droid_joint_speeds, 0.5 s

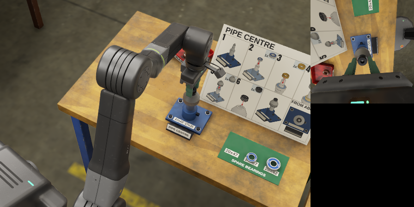R joints 0 32 77 0 71 96, 573 -63 165, 0 0 -100, -99 10 0, 35. Torso joints 425. Base. Camera -270 -323 1266, 54 25 -81, 44 -90 1

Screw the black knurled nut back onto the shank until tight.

[0.00, 0.00, 0.00, -0.01, 0.00, -2.06, 0.68, 0.000, 0.000, 0.000, 0.000]
